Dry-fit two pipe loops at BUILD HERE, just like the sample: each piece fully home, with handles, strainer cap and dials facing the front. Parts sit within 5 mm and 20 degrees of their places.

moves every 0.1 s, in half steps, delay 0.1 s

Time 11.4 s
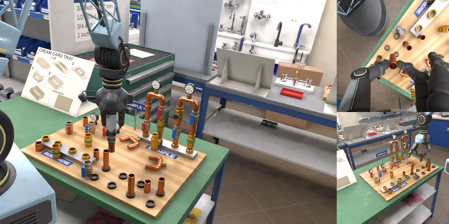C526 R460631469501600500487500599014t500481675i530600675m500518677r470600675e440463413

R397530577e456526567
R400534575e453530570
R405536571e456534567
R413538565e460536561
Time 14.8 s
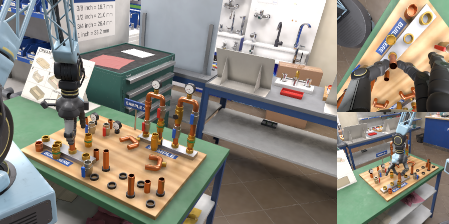C526 R421655498499600502487498599014t500481675i530600675m500518677r470600675e424482445

R501506498
R500506500
R500504500
hold
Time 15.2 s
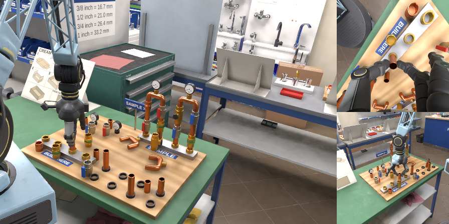C526 R421657498499600502487498599014t500481675i530600675m500518677r470600675e424483446

hold
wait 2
R499500498
hold
hold
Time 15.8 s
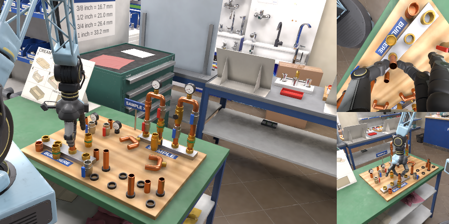C526 R421657497499600502487497599015t500480675i530600675m500519678r470600675e424483446

hold
Rt500514495m500477491
Rt500499500m500499500
Rm500501500
hold
Rt500500499
Rt500499500m500500499
Rt500495500i500502499m500504500r500502499
Rt500493500i500513492m500506500r500513492
Rt500493500i500518488r500518488
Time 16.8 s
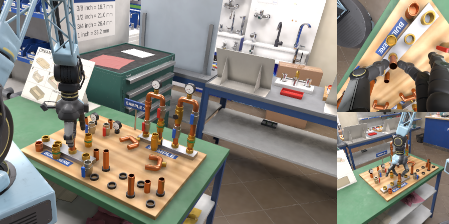C526 R421657497498600502487498599023t500476675i530601674m500523678r470601674e424483446

Ri500518487r500517488
R500492500t500497500i500513490m500502500r500511491
R500476500t500497500i500508493m500503500r500508493
R510464493i500505496r500506495
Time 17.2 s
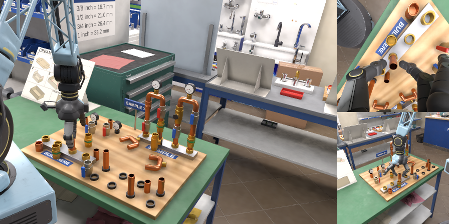C526 R421656497498600502487498599033t500471675i530620661m500527678r470619662e424482444

R530458482
R557460468i500502498r500502498
R582466453
R600472441
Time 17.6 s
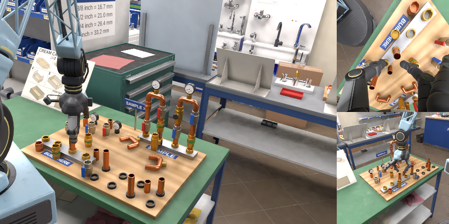C526 R430647492499600503487497599037t500469675i530624658m500530678r470624657e431475435

R608478435
R610484435498500499500
R609488437
R609494437
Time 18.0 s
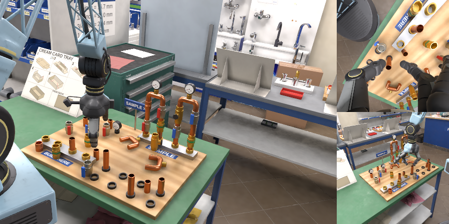C526 R453643479499600502486497599037t500469675i530625657m500530678r470624657e445470424

R610498435
R610504435
R609512437
R602522440499500498500
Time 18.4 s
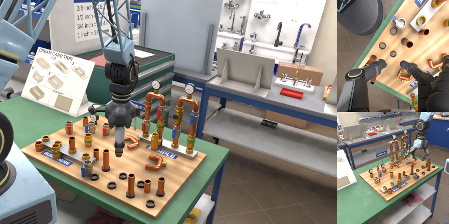C526 R477643466499600502486498599037t500469675i530625657m500530678r470624657e460471415

R594532446
R575542457
R552550469
R532550482499500498500
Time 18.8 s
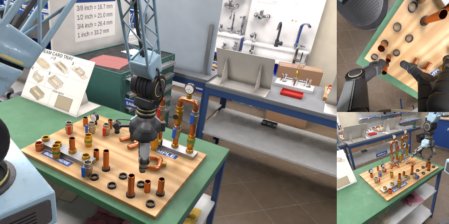C526 R496651455499600502486498599038t500469675i530625657m500530678r470624657e473477414

R513542491
R503528497
hold
hold
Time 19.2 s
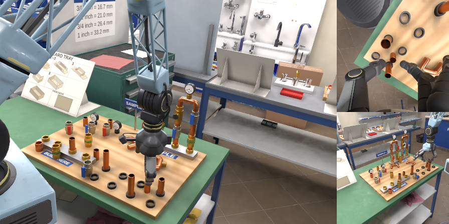C526 R499659453500600501486499599038t500469675i530625657m500530678r470624657e476481418

hold
hold
R502514501m500499500
R502528501m500500501
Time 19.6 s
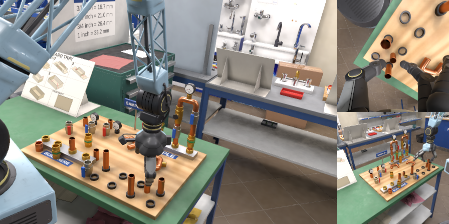C526 R499659454500600501486499599038t500469675i530625657m500530678r470624657e477482419

R502534501499502502500t500505499i500498502m500490498r500498502
R501530498t500500501i500500501m500499500r500501500
R501520498500500500500t500502501m500498500
R500512500t500506499i500497503m500490497r500497503
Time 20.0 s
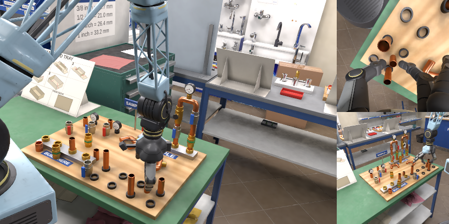C526 R499665453499600501487499599031t500470675i530624657m500525677r470625657e480487423

R500506500t500501500i500500499m500500501r500499500
Rt500503500i500501499m500498501
Rt500503501i500502498m500499502r500502498
Rm500496500
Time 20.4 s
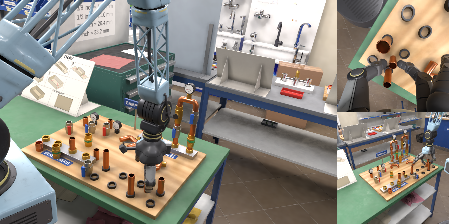C526 R499667453499600501487499599027t500473675i530624657m500523678r470623658e480487423

Rt500504500m500494500
Rt500505500m500494500
Rt500502500m500499500
Rt500511496i500497503m500483493r500496503
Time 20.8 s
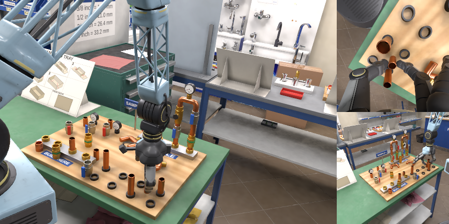C526 R499667453499600501487499599019t500477676i530625657m500519679r470625657e480487423

Rt500521491i500493506m500468483r500493506
R500496500t500528486i500493506m500458475r500493506
R500480500t500527487i500492506r500492506
R495458503t500527487i500492506m500459476r500492506
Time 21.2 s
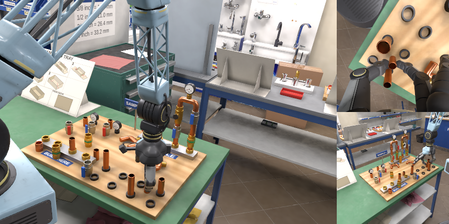C526 R499666453499600501487499599015t500479675i530619662m500517678r470618662e479486422

R485432508i500492506m500458476r500492506
R472414517t500526488i500492505r500492505
R447414533i500492505r500492505
R423424545i500492505r500492505
